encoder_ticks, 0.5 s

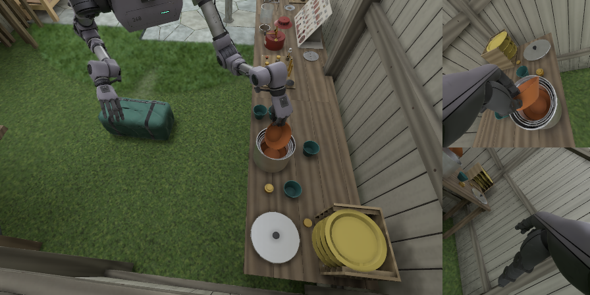R joints -55 14 138 -24 -18 16, 284 -303 1094, 52 -19 -83, 84 26 47, 96, tips 15 -12 123, 26 105 124, 5 106 125, -16 106 122, -40 102 103. L joints 29 11 86 11 -81 0, 615 343 1082, -6 0 -100, -100 -1 6, 0, tips 15 -41 123, 21 -53 125, 5 -54 125, -12 -43 56, -28 -41 50. Torso joints 642. Base. Camera 1066 -109 1867, -47 19 -86, 41 91 -2
1424,2211,3621,1773,1842,2233,96,15,-12,123,26,105,124,5,106,125,-16,106,122,-40,102,103,2373,2169,3024,2170,1131,2044,0,15,-41,123,21,-53,125,5,-54,125,-12,-43,56,-28,-41,50,642,0,0,2048

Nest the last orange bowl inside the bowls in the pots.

1423,2212,3621,1769,1842,2237,96,15,-12,123,26,105,124,5,106,125,-16,106,122,-40,102,103,2357,2172,3005,2170,1169,2039,0,17,-54,119,20,-41,120,5,-48,121,-12,-43,56,-28,-41,50,642,0,0,2048
